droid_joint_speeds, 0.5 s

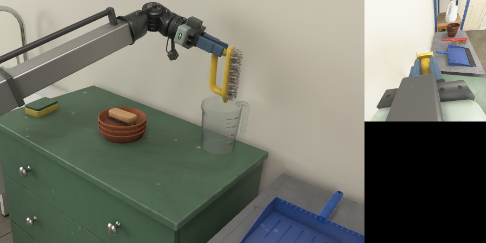R joints -35 107 294 315 -66 -72 66, 1101 507 304, 83 -48 -28, -50 -86 0, 26. Camera 847 -559 591, 13 89 -43, 99 -12 6

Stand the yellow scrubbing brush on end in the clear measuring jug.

[0.00, -0.15, -0.021, -0.022, -0.05, 0.06, 0.15, 0.99]
